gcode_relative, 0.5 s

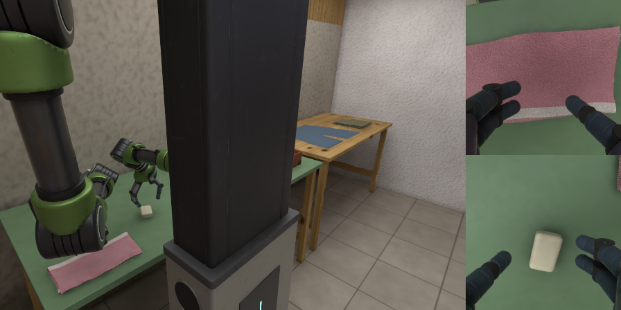R 527 -193 89, 0 0 -100, 14 99 0, 69, tips 0 -44 146, 12 43 147, -12 42 147. L 427 87 70, 0 0 -100, 24 97 0, 48, tips 0 33 145, 12 -33 147, -12 -32 146. Base. Camera -395 333 665, 62 -70 -35, -75 -67 2

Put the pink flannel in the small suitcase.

T1 G91 G1 X25.9 Y-3.0 Z-8.7 A0.0 B0.1 C-12.6 S71.0
T1 M100 (thumb) 0.0 -1.1 0.0
T1 M100 (middle) 0.0 0.9 0.0
T2 G91 G1 X2.3 Y-15.5 Z-6.7 A0.1 B-0.2 C9.8 S48.1
T2 M100 (thumb) 0.0 1.1 0.2
T2 M100 (index) 0.0 0.2 -0.4
T2 M100 (middle) 0.0 1.2 0.1
